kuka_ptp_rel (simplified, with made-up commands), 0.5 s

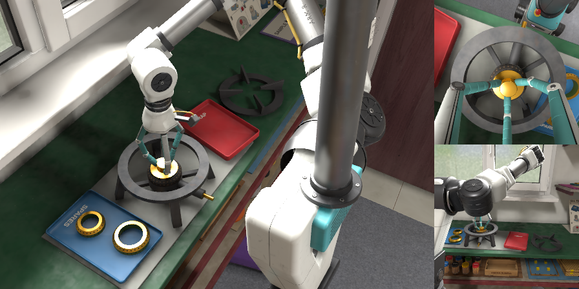R joints -49 144 46 114 -72 61 161, 458 -118 99, 0 0 -100, 15 99 0, 30, tips 0 -18 197, 19 14 200, -18 13 199. Torso joints 246. Base. Camera -58 434 966, 37 -58 -73, -83 -56 2

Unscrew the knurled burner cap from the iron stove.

PTP_REL {A1 -1.24, A2 -0.14, A3 1.57, A4 -0.22, A5 -0.78, A6 1.19, A7 -11.08}
GRIP(15.1)
SET_thumb({thumb_x 0.0, thumb_y -4.6, thumb_z 1.7})
SET_index({index_x 7.6, index_y 3.3, index_z 3.5})
SET_middle({middle_x -6.8, middle_y 5.6, middle_z 4.0})
